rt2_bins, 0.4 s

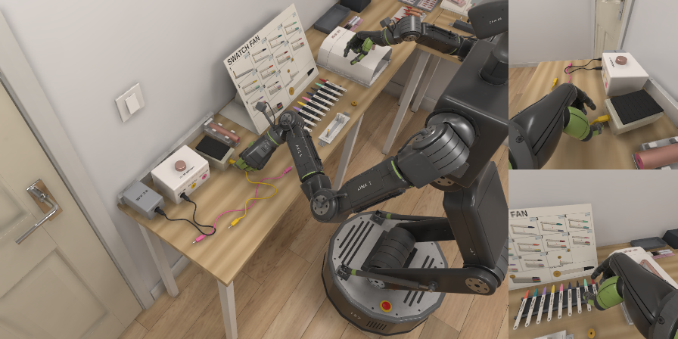R 464 -227 181, 29 53 -80, 88 -48 0, 17, tips 15 25 125, 15 69 125, 7 43 75, -10 40 66, -22 39 60. L 564 303 51, 60 9 -79, 14 -99 0, 17, tips 15 -24 124, 15 -69 126, 6 -44 74, -10 -41 65, -21 -39 59. Base. Camera 32 957 1119, 35 -49 -80, -81 -59 1

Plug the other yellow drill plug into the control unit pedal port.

0 128 128 128 128 128 128 209 128 128 128 128 128 128 128 128 128 128 128 128 128 128 128 105 118 157 128 128 92 210 128 128 128 128 128 128 128 128 128 128 128 128 128 128 128 128 128 128
